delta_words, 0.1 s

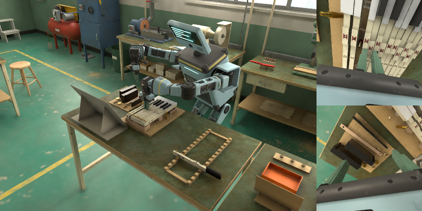R -169 809 1816, 0 100 0, 24 0 -97, 110. L -73 940 1577, 0 100 0, 77 1 -64, 12. Base. Camera 1032, 1 50 86, 100 -1 0

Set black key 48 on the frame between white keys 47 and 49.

R right 0 tipaway 0 L open 15 B500500500
